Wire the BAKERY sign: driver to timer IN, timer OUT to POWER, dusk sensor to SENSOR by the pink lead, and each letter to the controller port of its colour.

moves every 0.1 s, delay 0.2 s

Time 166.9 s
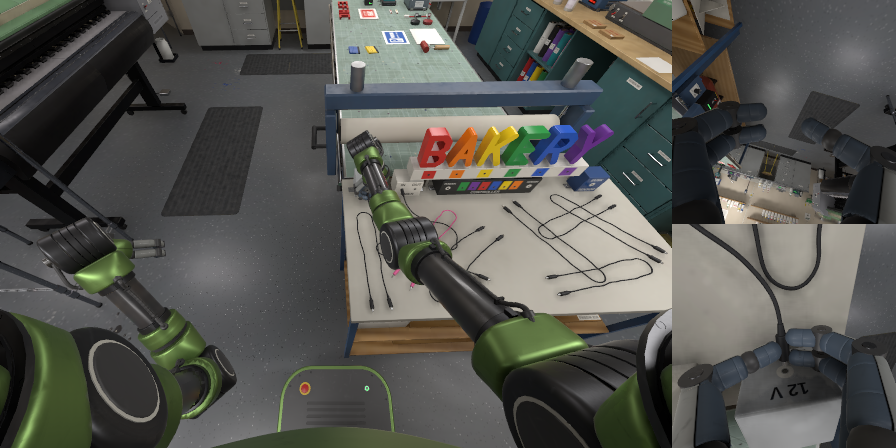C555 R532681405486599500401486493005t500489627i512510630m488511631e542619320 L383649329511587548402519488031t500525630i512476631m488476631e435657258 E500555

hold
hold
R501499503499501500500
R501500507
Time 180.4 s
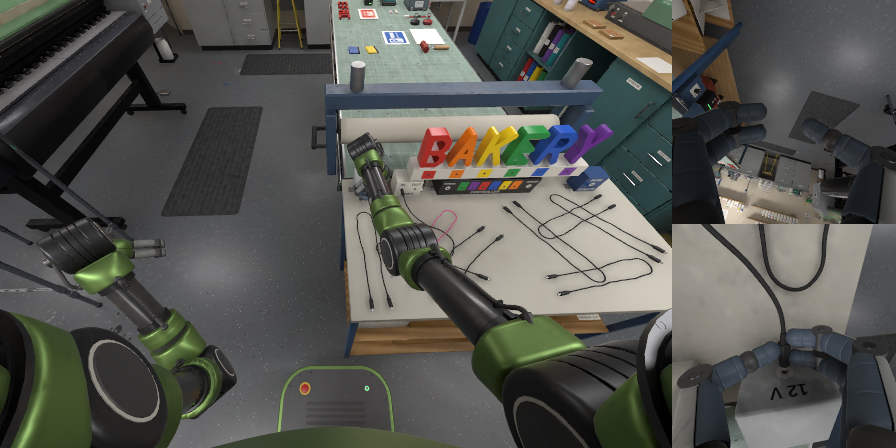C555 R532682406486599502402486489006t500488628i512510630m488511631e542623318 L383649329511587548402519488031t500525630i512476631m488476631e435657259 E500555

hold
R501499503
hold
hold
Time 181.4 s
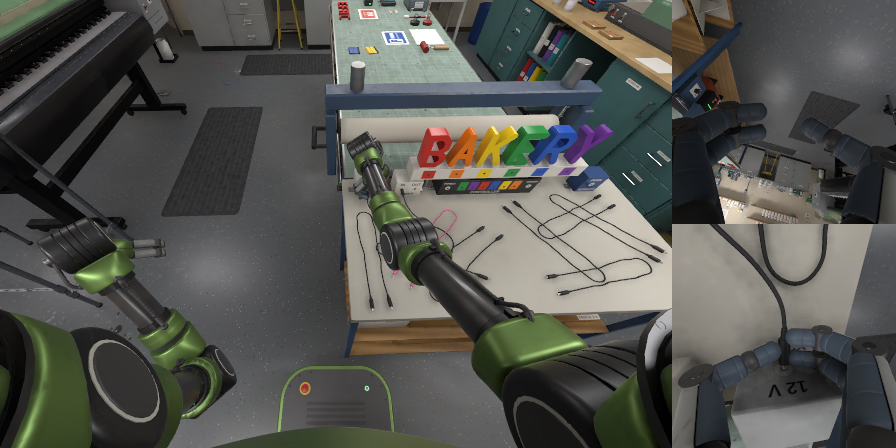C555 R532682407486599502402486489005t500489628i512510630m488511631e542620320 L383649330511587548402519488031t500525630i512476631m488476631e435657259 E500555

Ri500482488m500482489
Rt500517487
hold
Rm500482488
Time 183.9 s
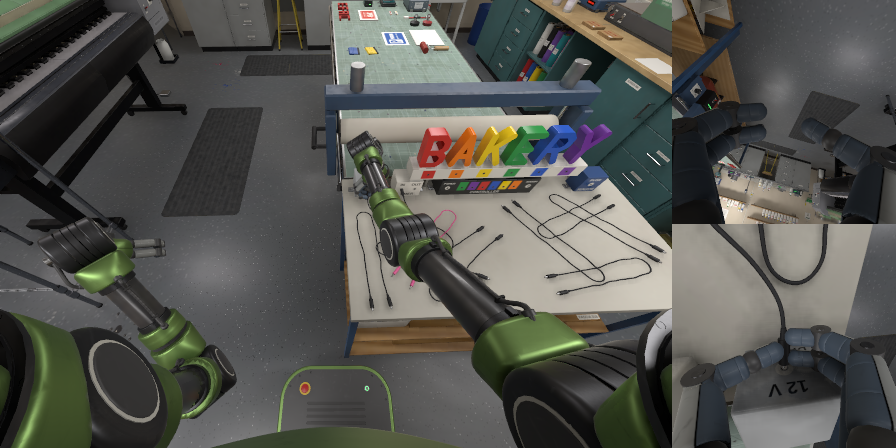C555 R532682408486599501402486489002t500491627i512510631m488510631e542618322 L383649330511587548402519488031t500525630i512476631m488476631e435657260 E500555

R501493508494500500500
R501493508494500500500
hold
hold
R501494507
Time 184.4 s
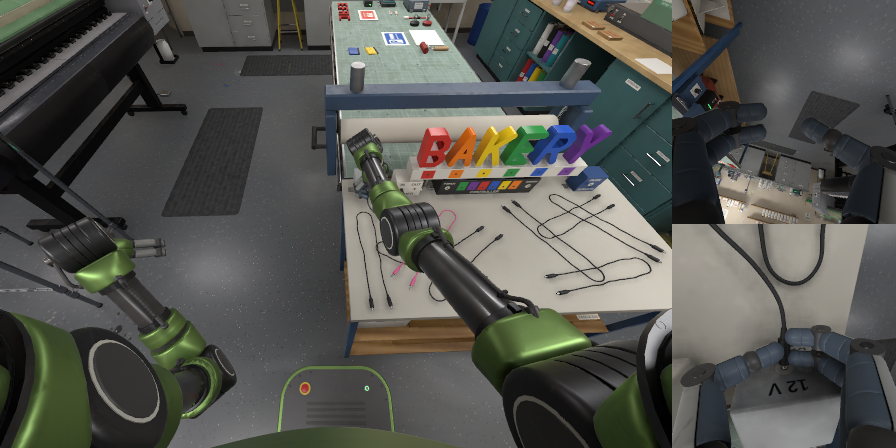C555 R532682409486599496402486490002t500491627i512510631m488510631e541611326 L383649330511587548402519488031t500525630i512476631m488476631e435657260 E500555

hold
hold
R501494508
R501494509
hold
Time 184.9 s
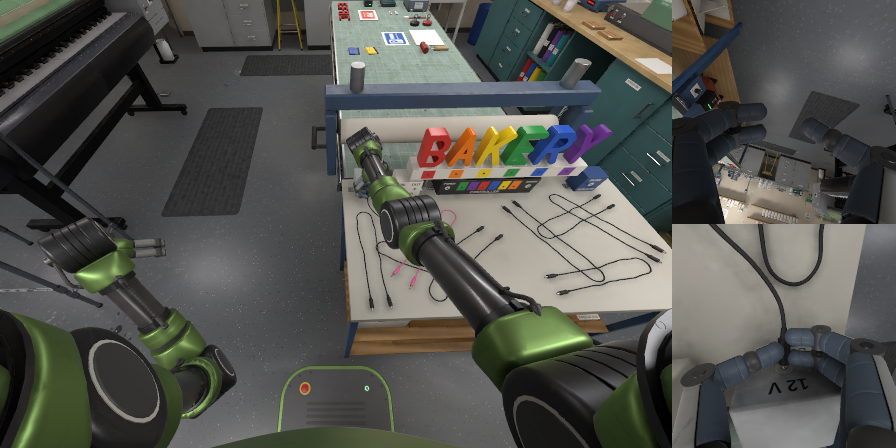C555 R532682408486599494402486490002t500491627i512510631m488510631e541609327 L383649330511587548402519488031t500525630i512476631m488476631e435657260 E500555

hold
hold
hold
hold
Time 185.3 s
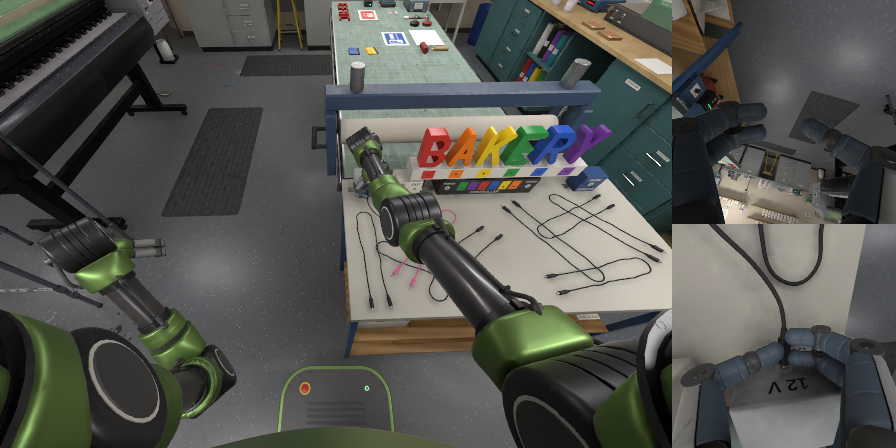C555 R532682409486599494402486490002t500491627i512510631m488510631e541608328 L383649330511587548402519488031t500525630i512476631m488476631e435657260 E500555

R501493510
R501493511
hold
hold
hold
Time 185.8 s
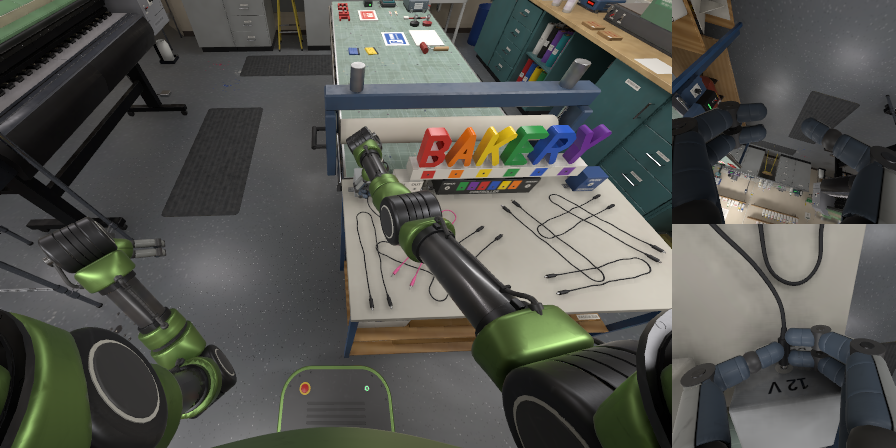C555 R532682409486599494402486490002t500491627i512510631m488510631e541607329 L383649330511587548402519488031t500525630i512476631m488476631e435657260 E500555

hold
R501493512e499466515
R501492513e498450520
Re498451519
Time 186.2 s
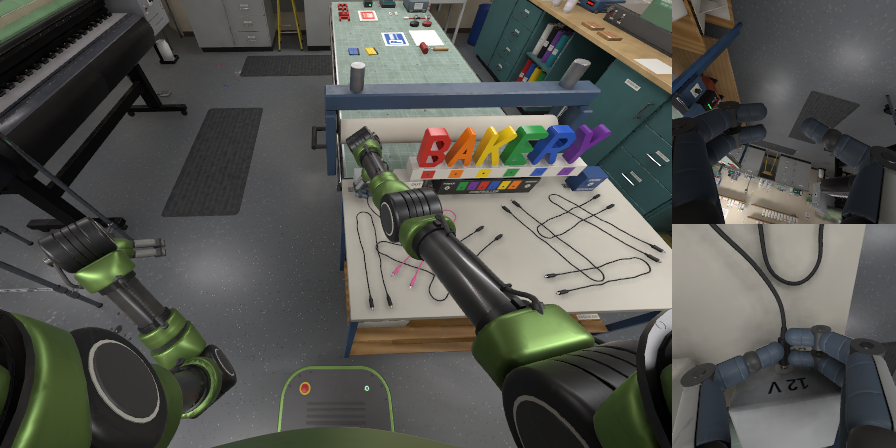C555 R532682409487599494402486490002t500491627i512510631m488510631e541606330 L383649330511587548402519488031t500525630i512476631m488476631e435657261 E500555

hold
R501491512502500501500
hold
hold
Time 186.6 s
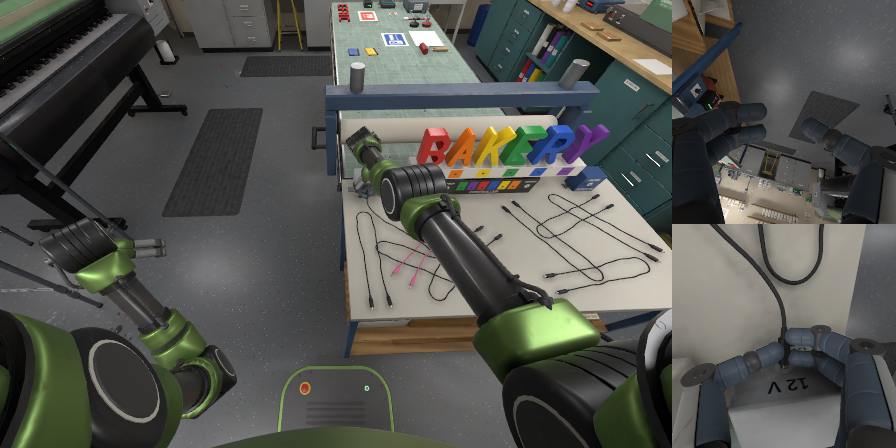C555 R532682410487599493402486490002t500491626i512510632m488510630e540594335 L383649331511587549402519488031t500525630i512476631m488476631e435658261 E500555

hold
hold
Re502506499
hold
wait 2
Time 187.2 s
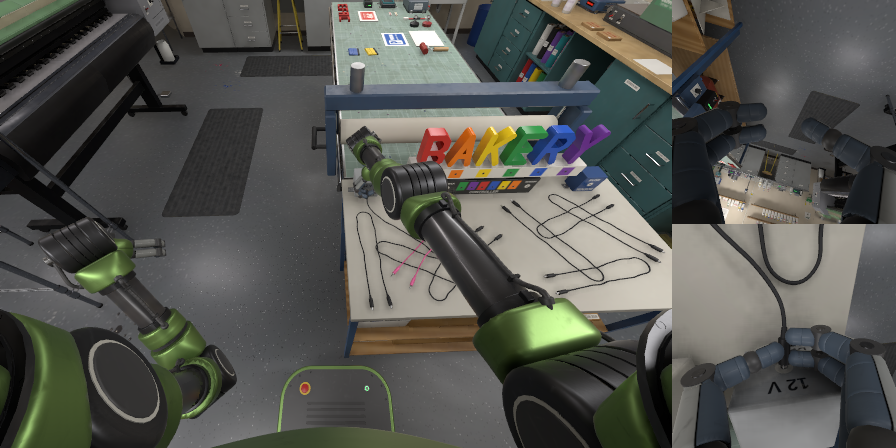C555 R532682410486599493402486490002t500491626i512510632m488510630e540593335 L383649331511587549402519488031t500525630i512476631m488476631e435657261 E500555

hold
R501493510e502521493
R502493506e504541486
R502494503e504547481
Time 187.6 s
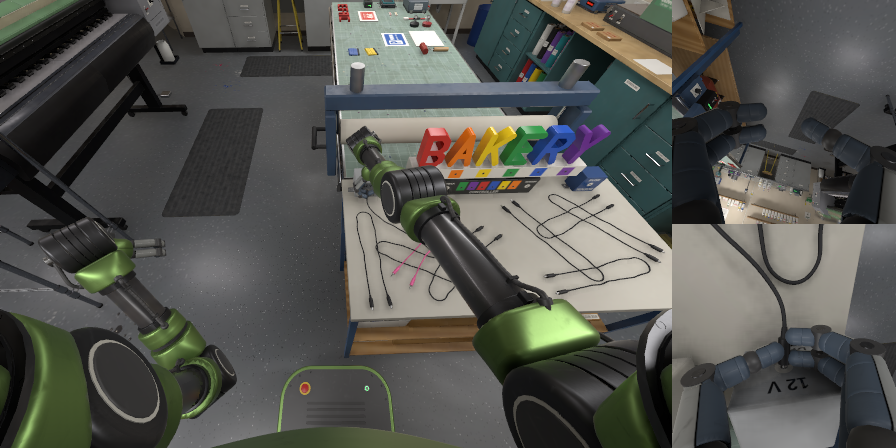C555 R531682410486599493402486490002t500491626i512510632m488510630e540595334 L383649331511587549402519488031t500525630i512476631m488476631e435658261 E500555

R502495500
R501496499
hold
R501496500
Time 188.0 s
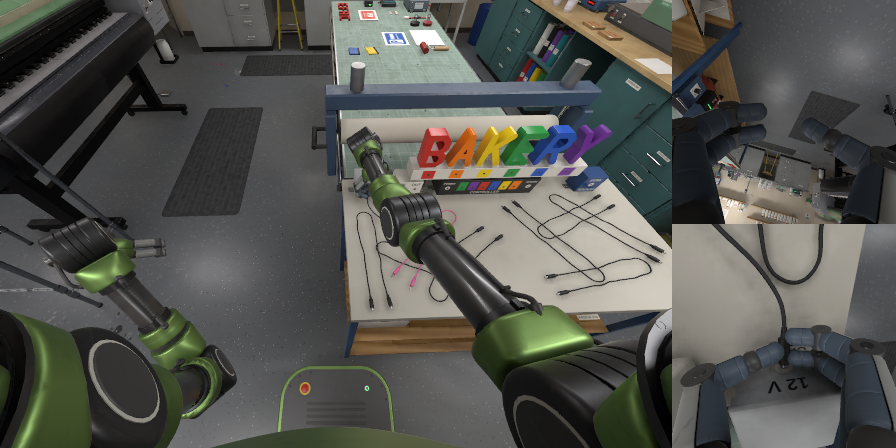C555 R532682408486599494402485490002t500491627i512510631m488510631e541609327 L383649330511587548402519488031t500525630i512476631m488476631e435657260 E500555

hold
hold
hold
R501496501501497500500
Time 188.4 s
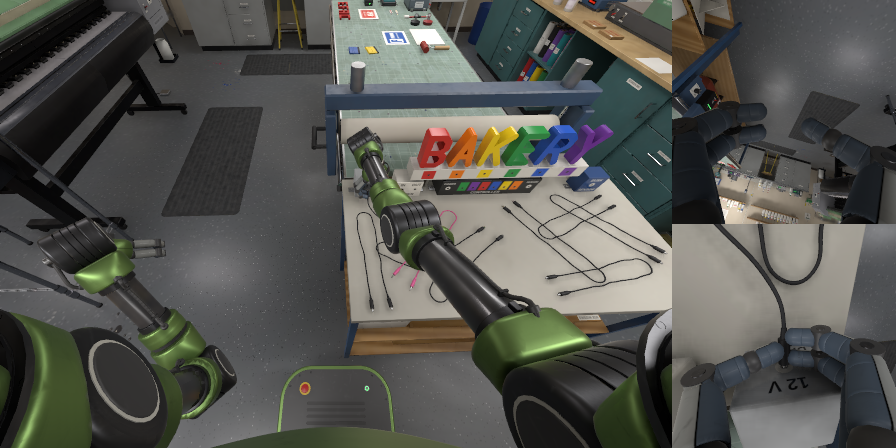C555 R532682408486599495402485490002t500491627i512510631m488510631e541612325 L383649329511587548402519488031t500525630i512476631m488476631e435657259 E500555

R502496500501495500500
R502496500501495500500
hold
hold
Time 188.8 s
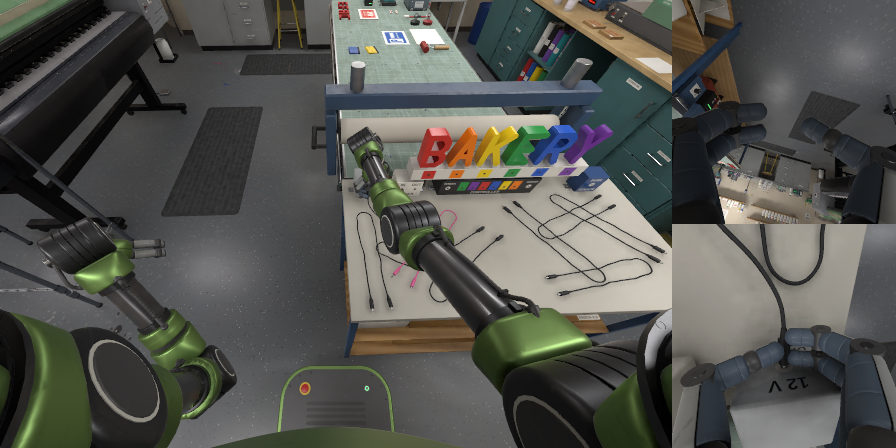C555 R532681408486599494402485488002t500491627i512510631m488510631e542612325 L383649329511587548402519488031t500525630i512476631m488476631e435657259 E500555

hold
hold
R501496502
R501496504
hold
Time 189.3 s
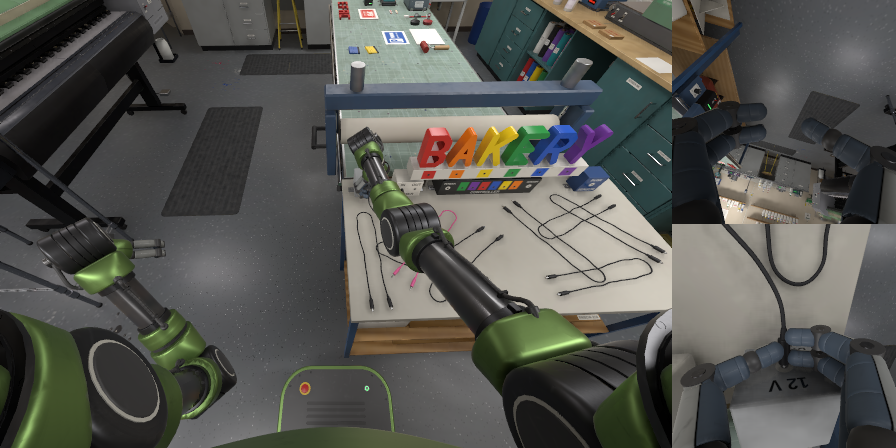C555 R532681407486599494402485485002t500491627i512510631m488510631e542613324 L383649329511587548402519488031t500525630i512476631m488476631e435657259 E500555

hold
Ri500484489
hold
hold
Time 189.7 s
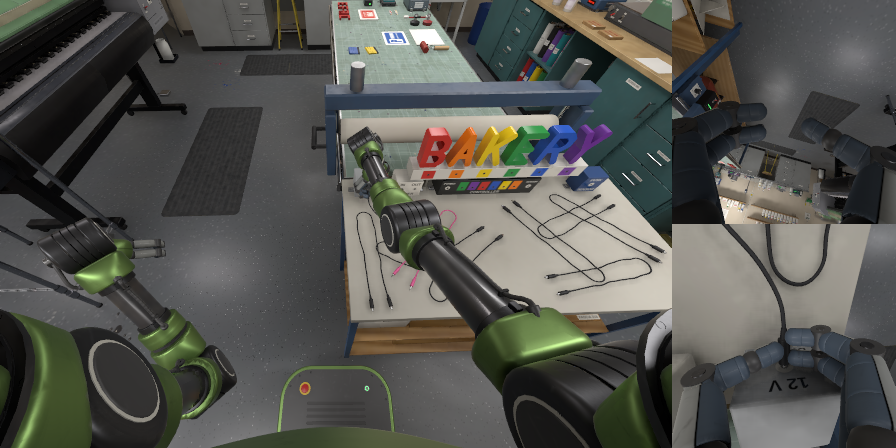C555 R532681408486599494402485485002t500491627i512510631m488510631e542611325 L383649330511587548402519488031t500525630i512476631m488476631e435657259 E500555

R501495506
R501495507
R501495508501500500500
Ri500483488
hold
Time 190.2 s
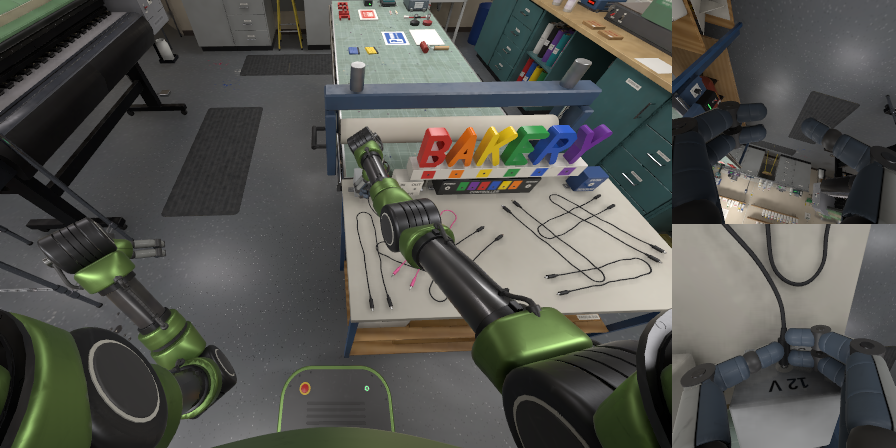C555 R532681408486599493402485485002t500491627i512510631m488510631e541610326 L383649330511587548402519488031t500525630i512476631m488476631e435657259 E500555

hold
hold
hold
R501494509
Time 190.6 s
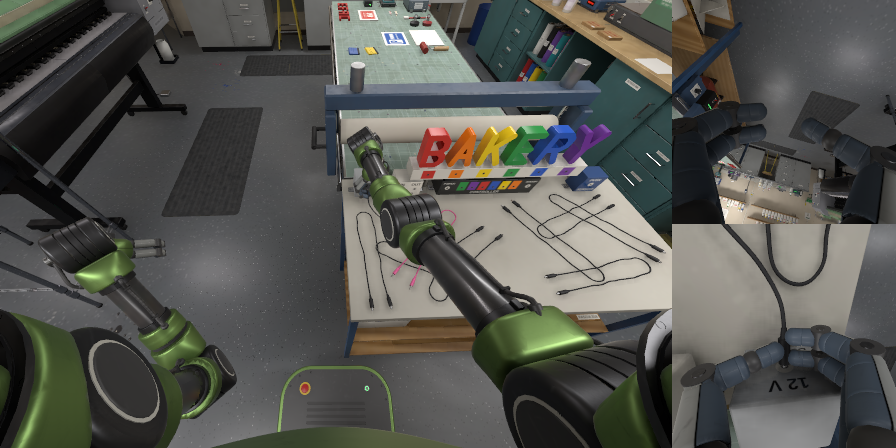C555 R532682409486599493402485485002t500491627i512510631m488510631e541609328 L383649330511587548402519488031t500525630i512476631m488476631e435657260 E500555

R501494510
hold
hold
hold
hold
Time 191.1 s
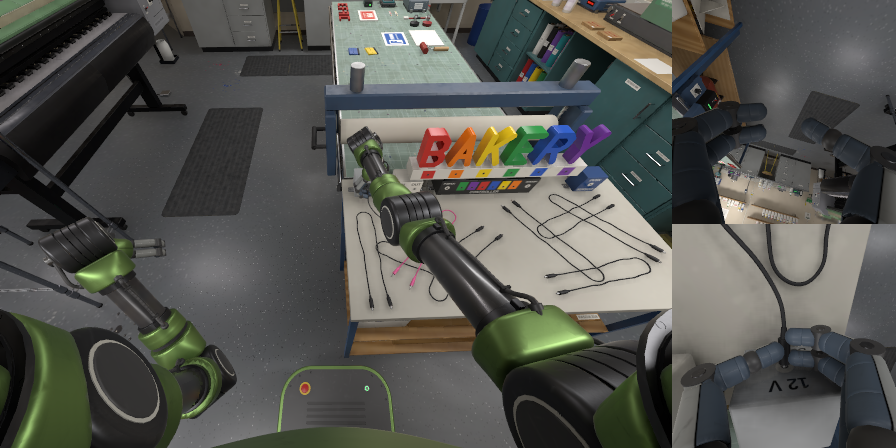C555 R532682409486599493402486485002t500491627i512510631m488510631e541607329 L383649330511587548402519488031t500525630i512476631m488476631e435657260 E500555

R501493511
R501493512
hold
hold
hold
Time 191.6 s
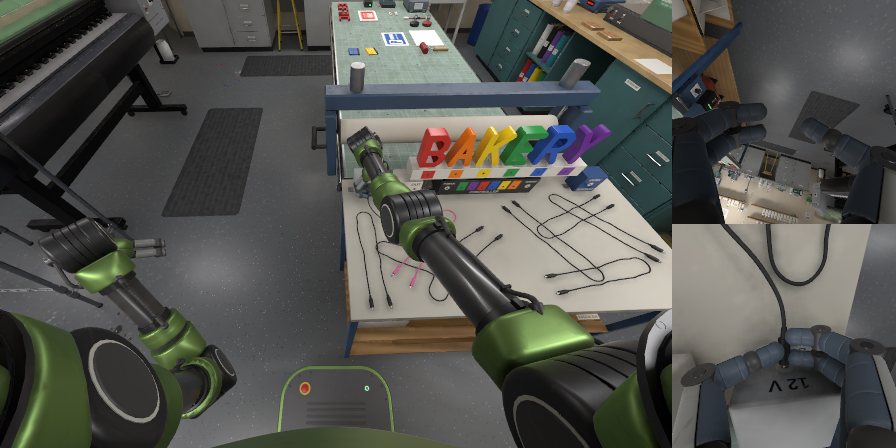C555 R532682409486599493402486485002t500491627i512510631m488510631e541606329 L383649330511587548402519488031t500525630i512476631m488476631e435657260 E500555

hold
R501493509
R501494505
R501495501
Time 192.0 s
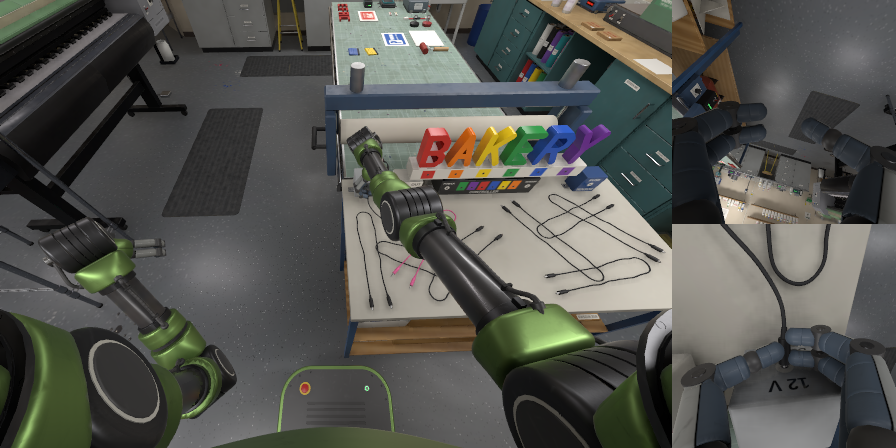C555 R532682410487599492402486485002t500491627i512510632m488510631e541605330 L383649330511587549402519488031t500525630i512476631m488476631e435657261 E500555

R501497496
R501497494
R501498493
R501498492
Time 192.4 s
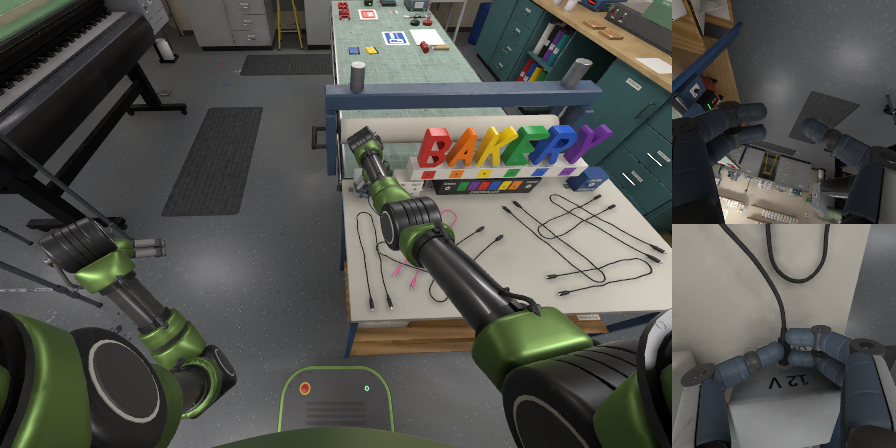C555 R532681408486599494402485485002t500491627i512510631m488510631e541611326 L383649330511587548402519488031t500525630i512476631m488476631e435657259 E500555

R501498490
R501498488
R501498486
R501498488
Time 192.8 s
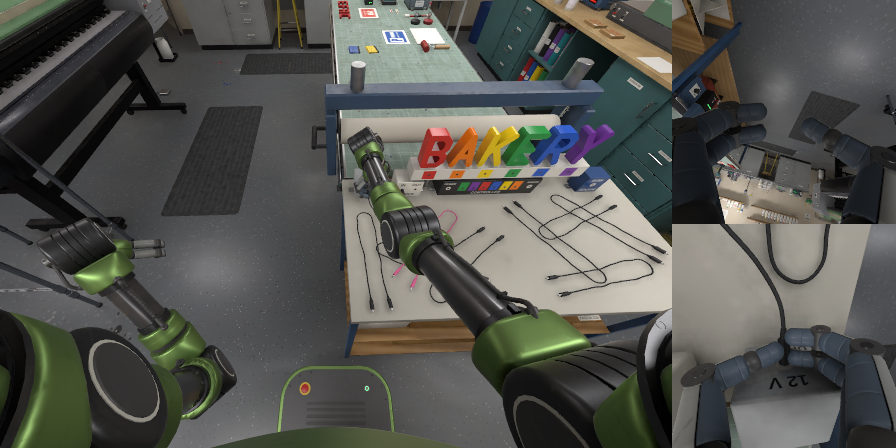C556 R532681407486599495402485485002t500491627i512509631m488510631e542615322 L383649329511587548402519488031t500525630i512476631m488476631e435657258 E500555

R501499492
hold
hold
hold
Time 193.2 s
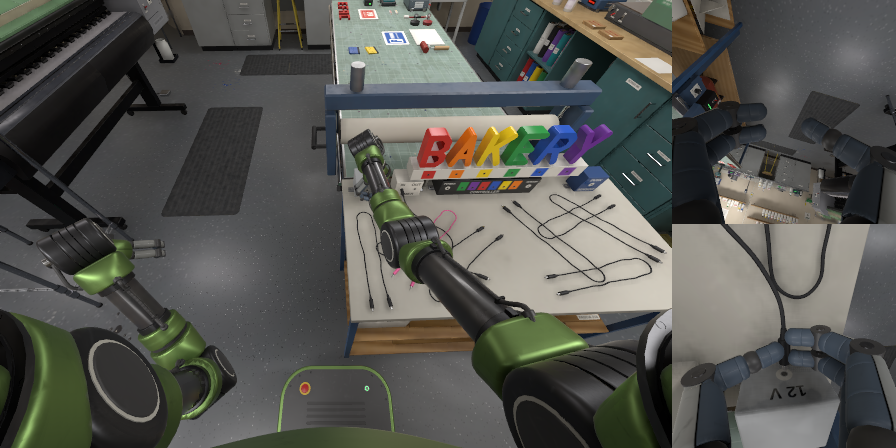C555 R532681404486599495402486485001t500491627i512510631m488510631e542619320 L383649329511587548402519488031t500525630i512476631m488476631e435657259 E500555

hold
hold
hold
hold
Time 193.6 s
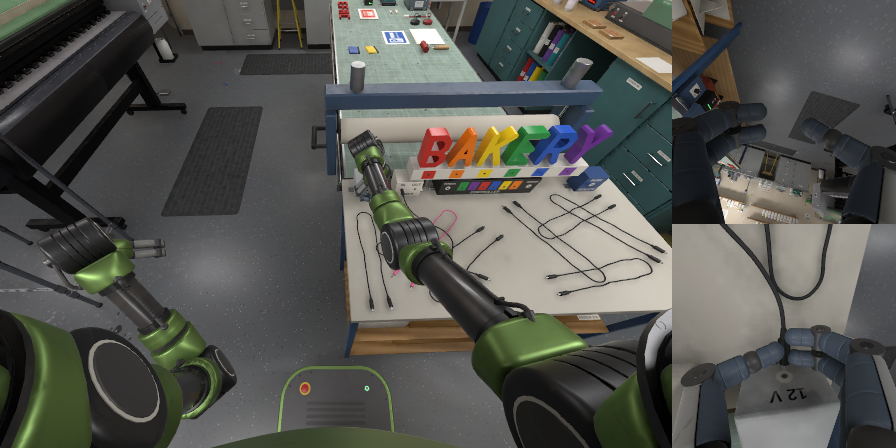C555 R532681404486599494402486485001t500491627i512510631m488510631e542620319 L383649329511587548402519488031t500525630i512476631m488476631e435657258 E500555

R501499499 L501500499
R501498499e500502501 L501503499e499504501
Re500507501 L501507499e499508501
Re500512501 L501512499e499514502
Re500516502 L501516499e499518502
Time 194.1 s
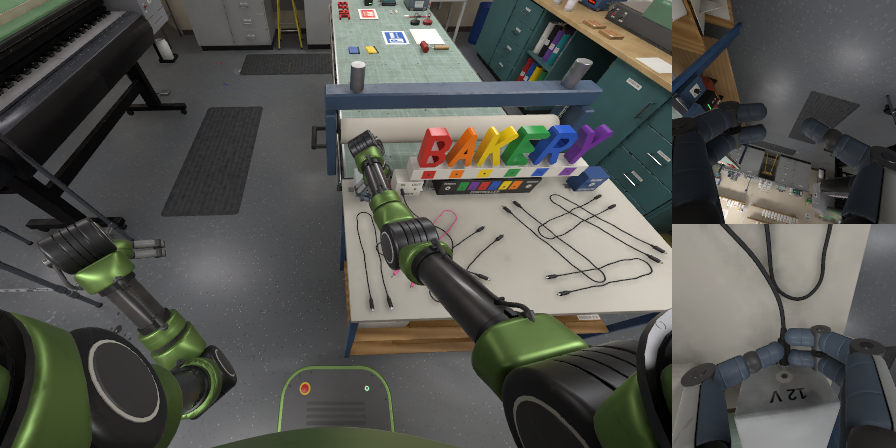C555 R532681404486599494402486485001t500491627i512510631m488510631e542620320 L383649329511587548402519488031t500525630i512476631m488476631e435657258 E500555

Re500519502 L501520499e499522501
Re500521502 L501523499e499524501
Re499522503 L501525499e499526501
Re499522504 L501525499e499527501
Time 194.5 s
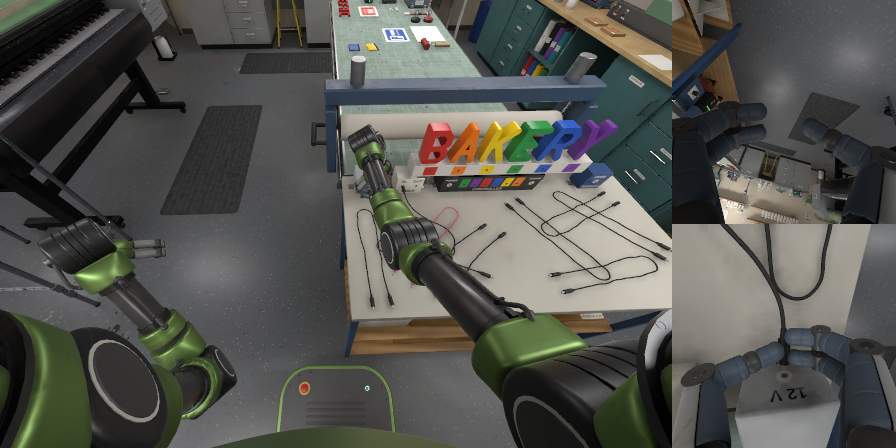C555 R532676404486599494402486485001t500491627i512510631m488510631e542620320 L383649329511587548402519488031t500525630i512476631m488476631e435657259 E500555

Re499520504 L501525499e499526501
Re499518504 L500522499e499524501
Re499515504 L500519499e499520501
Re499511503 L500515499e500516501
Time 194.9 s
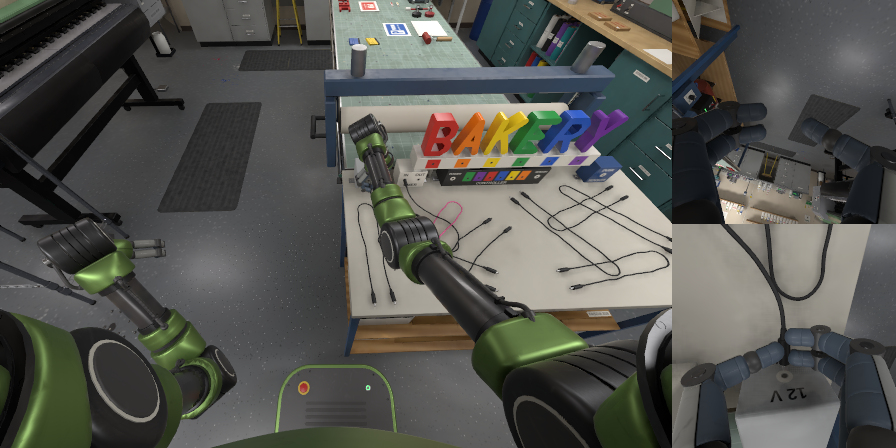C555 R532667404486599494402486485001t500491627i512510631m488510631e542619320 L383649329511587548402519488031t500525630i512476631m488476631e435657259 E500555

R501500499 L501511499e500512501
hold
hold
hold
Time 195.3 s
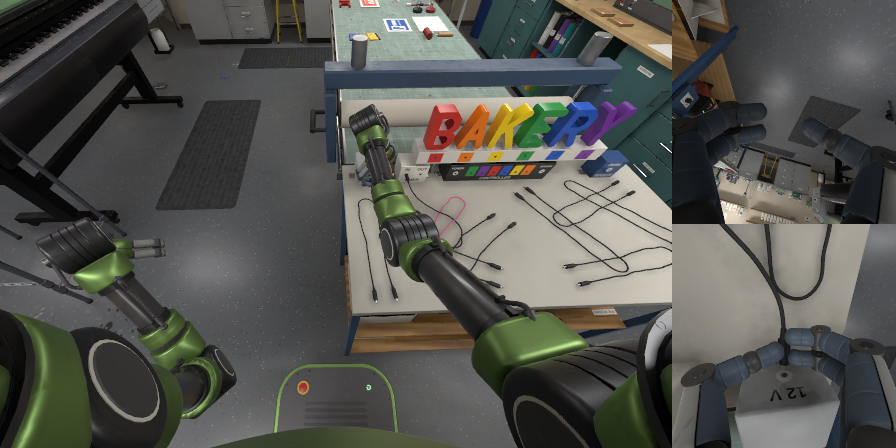C555 R532661404486599494402486485001t500491627i512510631m488510631e542618321 L383649329511587548402519488031t500525630i512476631m488476631e435657259 E500555

hold
R500500499499500498500
R500500500499500496500
R500500501499501495500
R500500501499501494500
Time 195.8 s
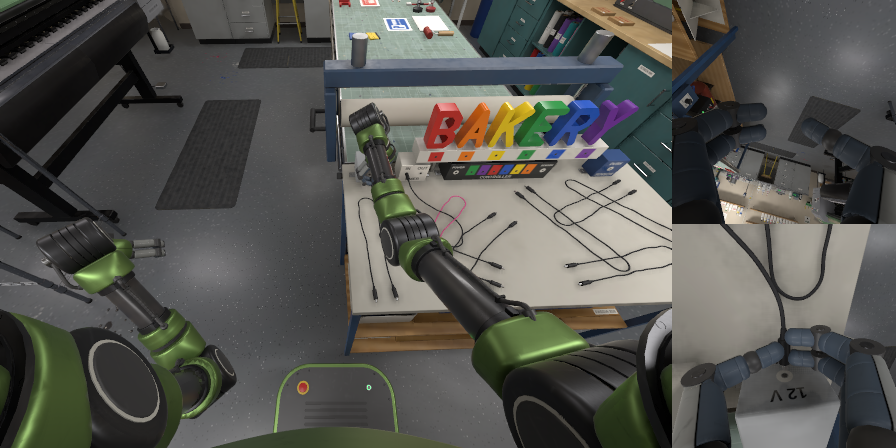C555 R532661404487599494402486485001t500491627i512510631m488510631e542618321 L383649329511587548402519488031t500525630i512476631m488476631e435657259 E500555

R500500501499502494500
R500501501499502494500
R500501501499502494500
R500500501499501494500
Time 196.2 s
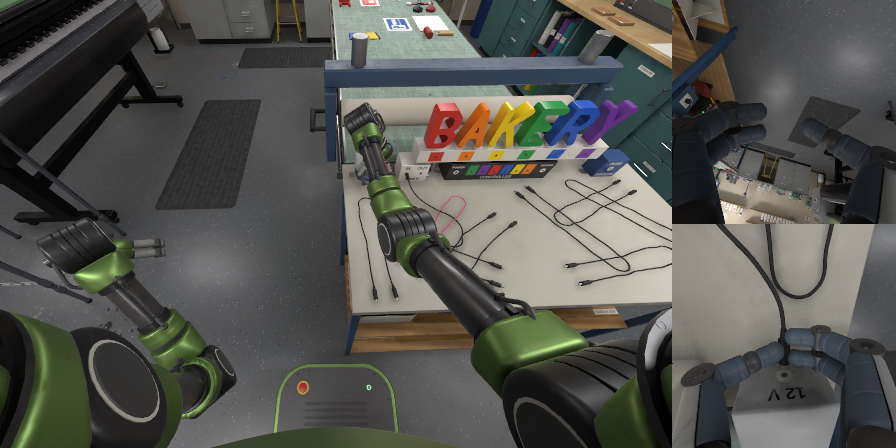C555 R532661404493599493401492486001t500491627i512510631m488510631e540615322 L383649329511587548402519488031t500525630i512476631m488476631e435657259 E500555

R500500501499501495500
R501500502499501496500
R501500503
R501499505
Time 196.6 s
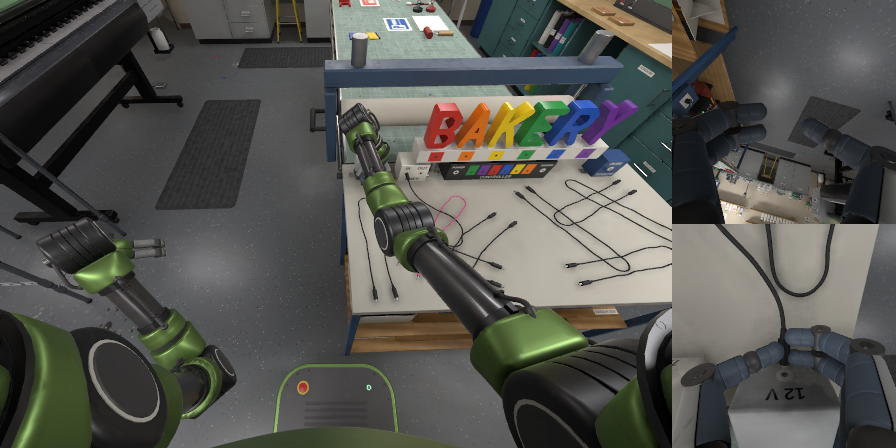C555 R532661405499600492401498488001t500491627i512510631m488510631e538612324 L383649329511587548402519488031t500525630i512476631m488476631e435657259 E500555

R501499505
R501499505
R501499505
hold
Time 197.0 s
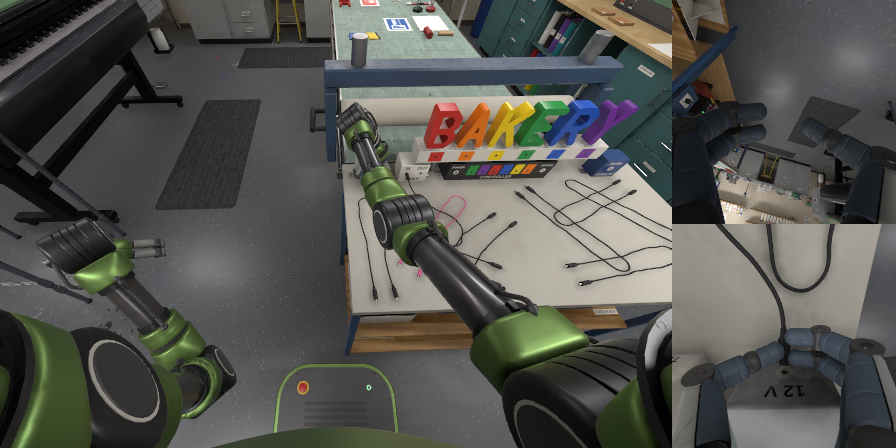C555 R532662406501600491401500489001t500491627i512510631m488510631e537608326 L383649329511587548402519488031t500525630i512476631m488476631e435657259 E500555

hold
hold
hold
hold
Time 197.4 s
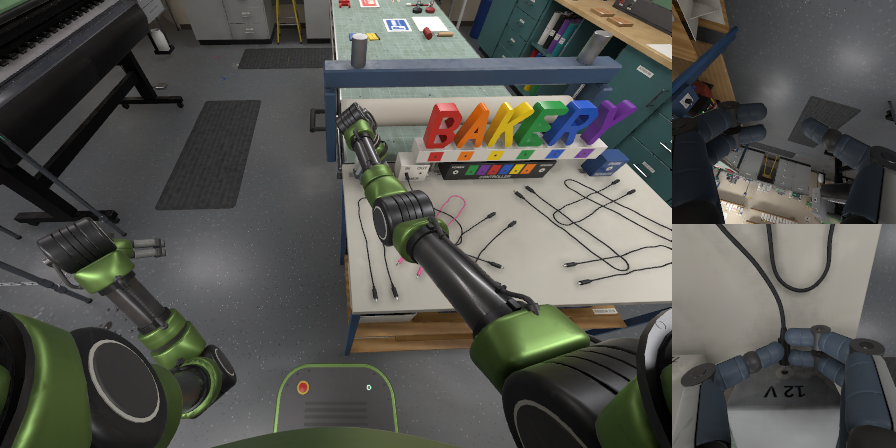C555 R532662407501600490401500489001t500491627i512510631m488510631e537606327 L383649330511587548402519488031t500525630i512476631m488476631e435657260 E500555

hold
hold
hold
hold
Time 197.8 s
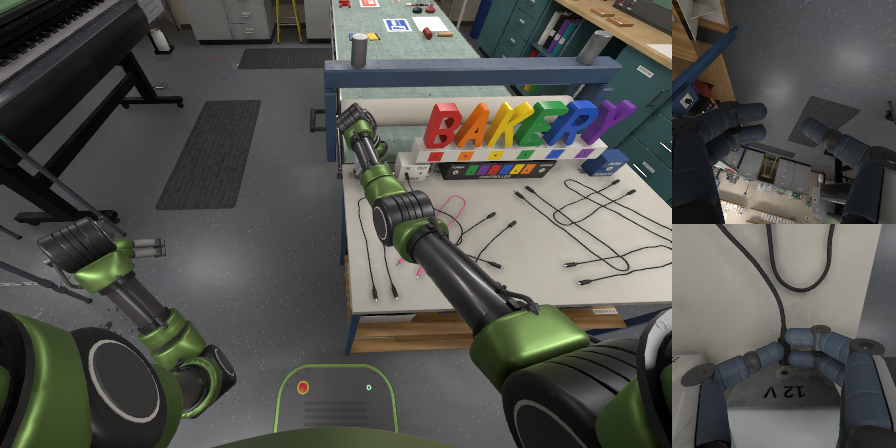C555 R532662407501600491401500489001t500491627i512510631m488510631e537607327 L383649330511587548402519488031t500525630i512476631m488476631e435657260 E500555

R501497500
R501497496
R501497495
R501498494501499500500
hold
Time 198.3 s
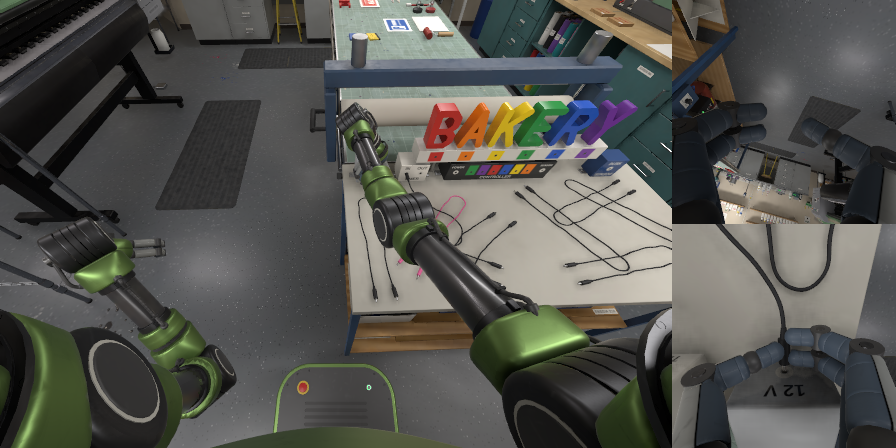C555 R532661407501600492401500489001t500491627i512510631m488510631e537608326 L383649330511587548402519488031t500525630i512476631m488476631e435657259 E500555

hold
hold
hold
hold
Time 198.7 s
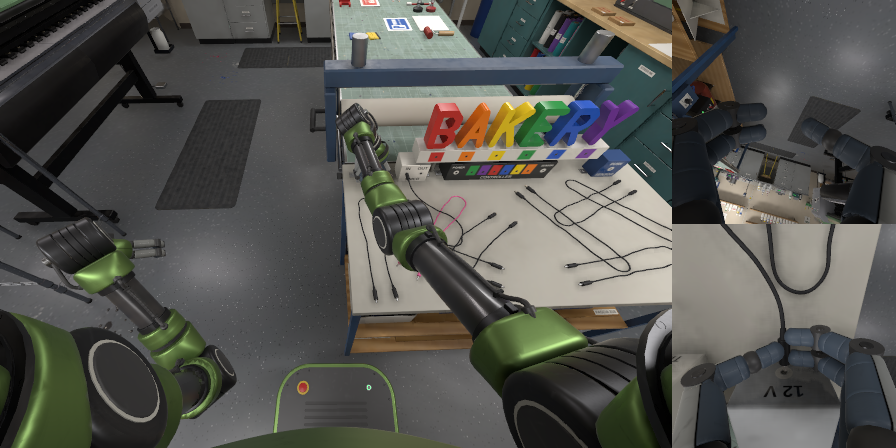C555 R532661405501600492401500488001t500491627i512509631m488510631e538611324 L383649329511587548402519488031t500525630i512476631m488476631e435657259 E500555

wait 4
R502498499
R502498500
hold
R502499501
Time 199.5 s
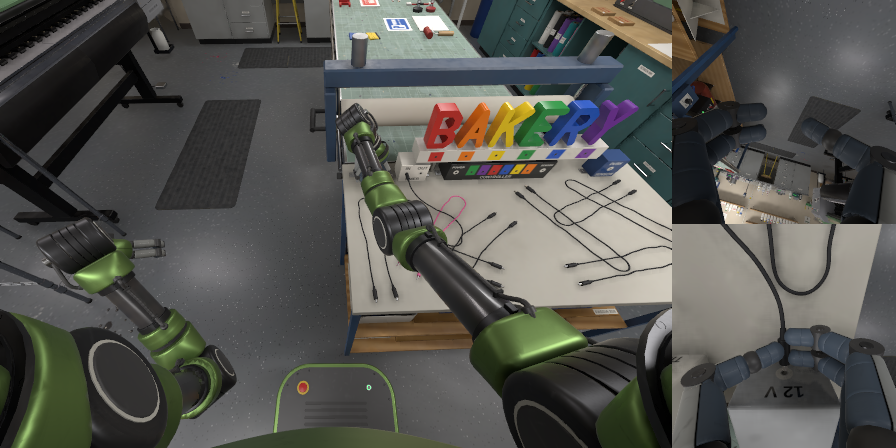C555 R532661405501600492401500488001t500491627i512509631m488510631e538611324 L383649329511587548402519488031t500525630i512476631m488476631e435657259 E500555

R501499502
R501499502
R501499502
R501499502
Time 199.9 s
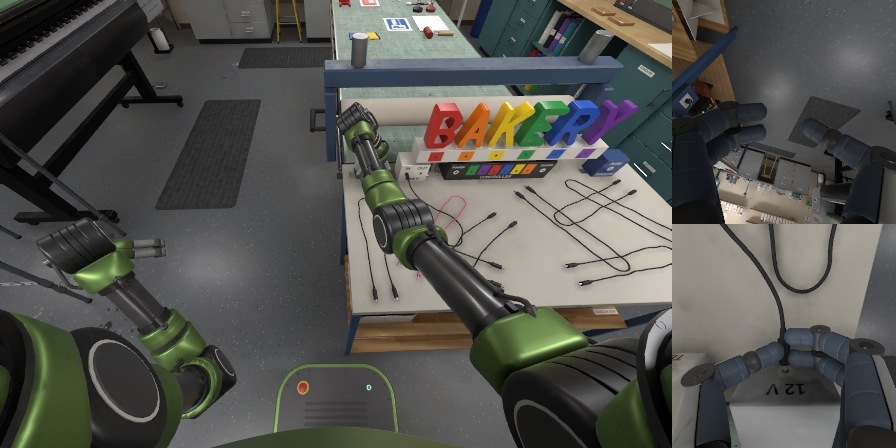C555 R533661406501600492401500488001t500491627i512509631m488510631e538610325 L383649329511587548402519488031t500525630i512476631m488476631e435657259 E500555

R501499502
R501498503
R501498503
R501498504
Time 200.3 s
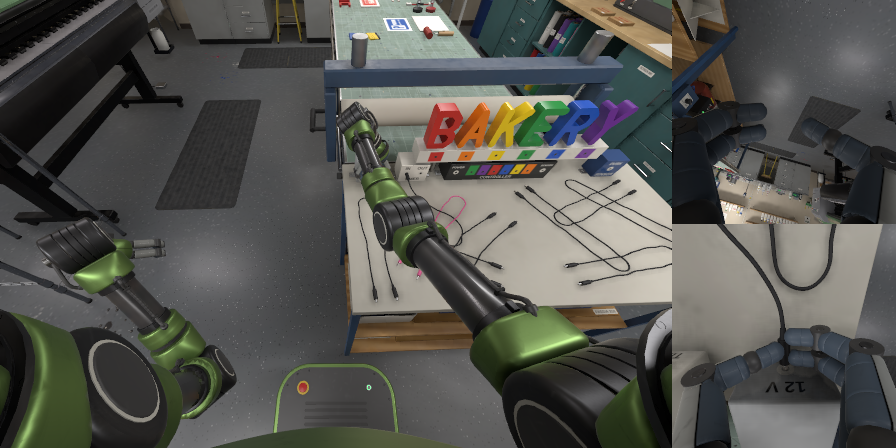C555 R533661407501600492401500488001t500491627i512509631m488510631e538609326 L383649329511587548402519488031t500525630i512476631m488476631e435657259 E500555

hold
hold
hold
hold
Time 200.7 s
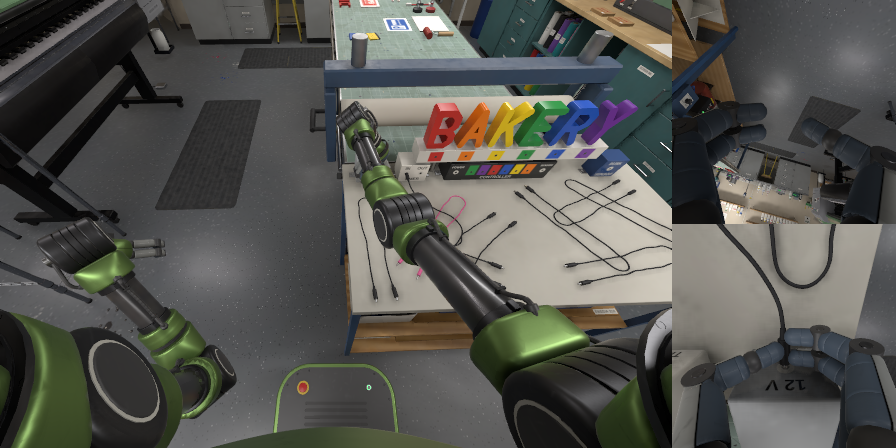C555 R532661408501600492401500488001t500491627i512509631m488510631e537607326 L383649330511587548402519488031t500525630i512476631m488476631e435657259 E500555

hold
R501497503
R501497504
R501497505
R501497506
R501496506
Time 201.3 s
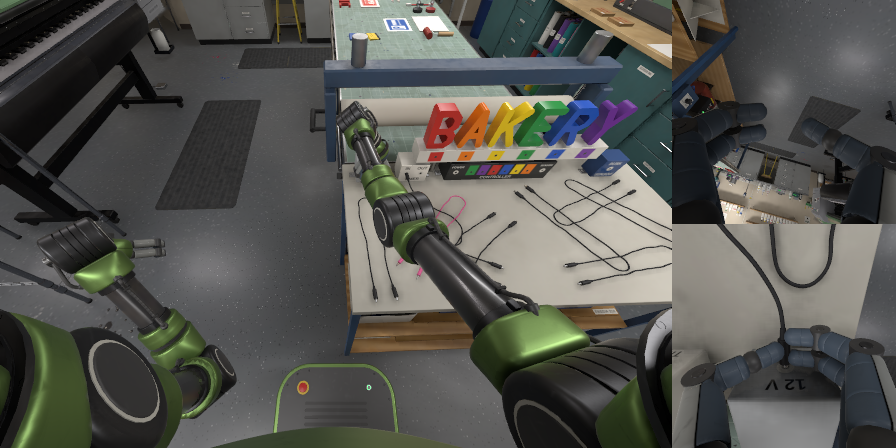C555 R532661408501600492401500488001t500491627i512509631m488510631e537607327 L383649330511587548402519488031t500525630i512476631m488476631e435657259 E500555

R501496507
hold
hold
hold
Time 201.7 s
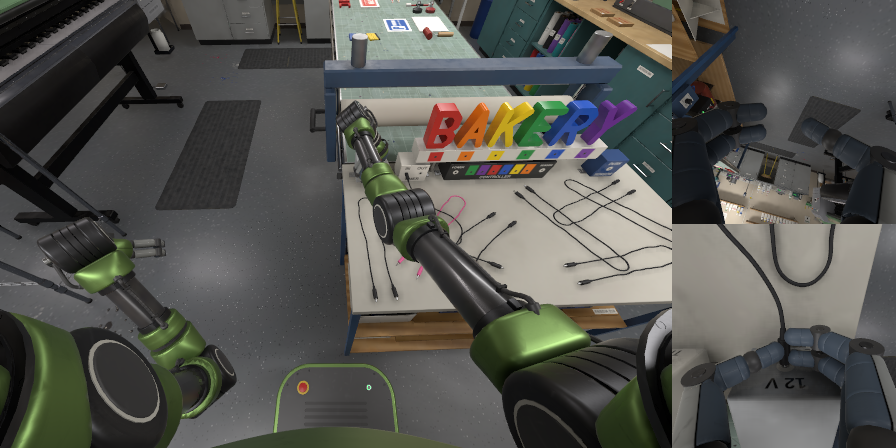C555 R532661409501600492401500488001t500491627i512509631m488510631e537606328 L383649330511587548402519488031t500525630i512476631m488476631e435657260 E500555

hold
hold
R501498500
R501498497t500514490i500487491m500486491
Rt500505497i500495497m500495497
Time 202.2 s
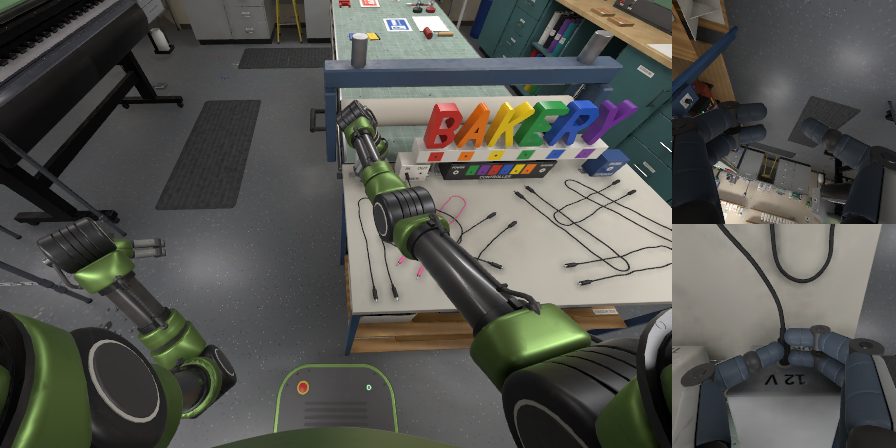C555 R532661409501600492401500488001t500491627i512509631m488510631e537605328 L383649330511587548402519488031t500525630i512476631m488476631e435657259 E500555

R501499497t500499500i500501500m500501500
Rt500498500i500502500m500502500
R501499497t500496500i500504500m500503500
Rt500495500i500505500m500504500
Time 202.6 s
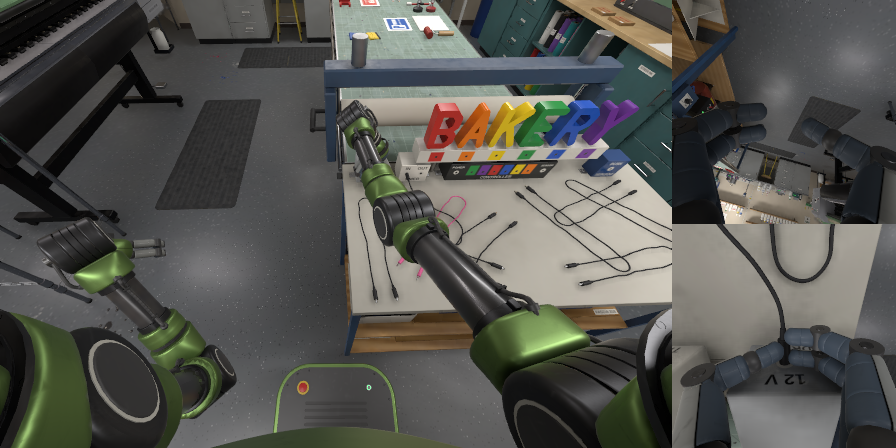C555 R532661408501600492401500488002t500491627i512509631m488511631e537606326 L383649329511587548402519488031t500525630i512476631m488476631e435657259 E500555

Rt500493502i500506500m500505500
Rt500496502m500503499
Rt500497502
hold
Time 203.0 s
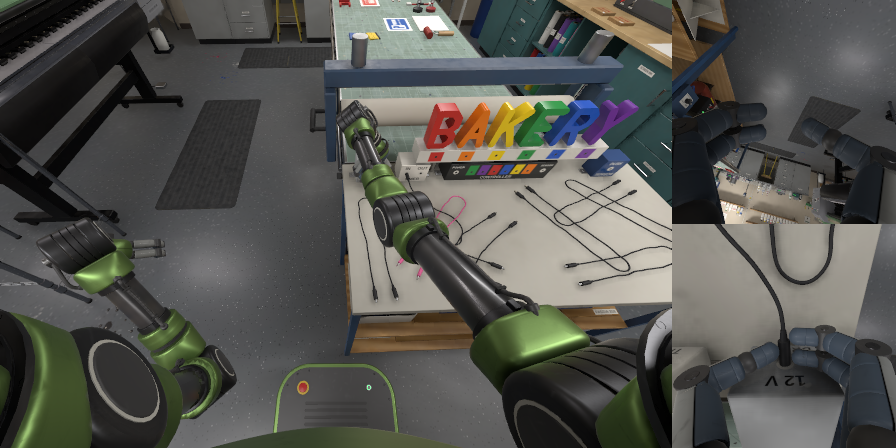C555 R532661408501600492401500488012t500486627i512514631m488515631e537607326 L383649329511587548402519488031t500525630i512476631m488476631e435657259 E500555

Rt500499501
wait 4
R502499498
hold
hold
R501499498
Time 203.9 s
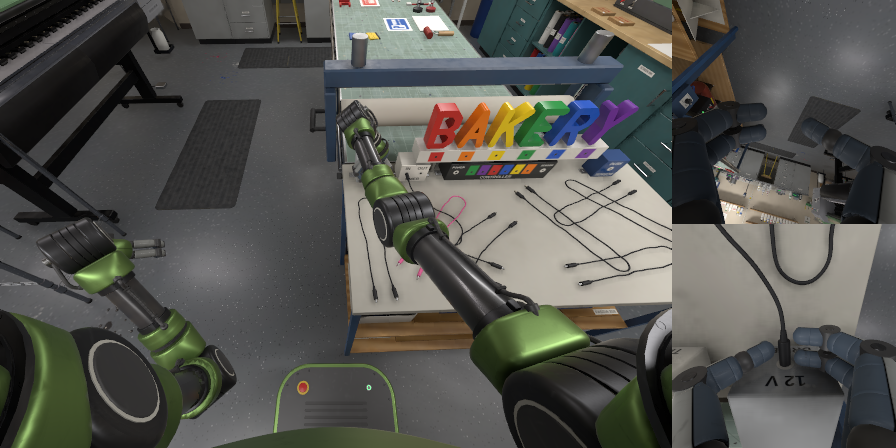C555 R533660408501600492401500488017t500483629i512517631m488516630e537607326 L383649329511587548402519488031t500525630i512476631m488476631e435657259 E500555

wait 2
R501489495 L503486500
R502479491 L507472502
R508471482503498500500 L516461509502502504500
R514468473505495500500 L525457517504505507500
